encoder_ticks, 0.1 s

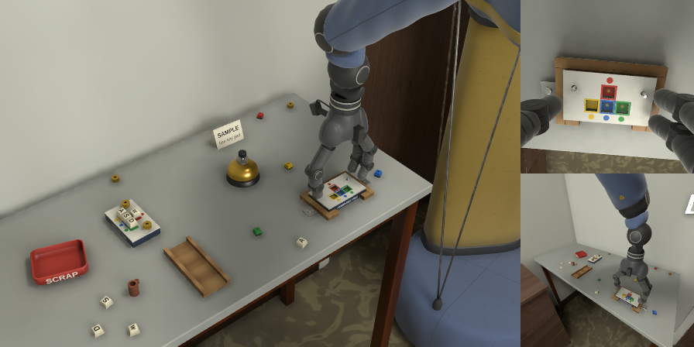R joints 103 19 128 136 50 -20 2, 283 -572 51, 2 0 -100, -56 83 -1, 93, tips 0 -59 177, 15 58 178, -15 57 178. Torso joints 779. Camera 1293 -825 919, -77 7 -64, 9 100 0
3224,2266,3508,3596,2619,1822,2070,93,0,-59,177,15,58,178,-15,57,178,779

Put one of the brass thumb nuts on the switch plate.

3258,2248,3470,3621,2622,1852,1963,79,0,-55,177,15,46,177,-15,45,175,778
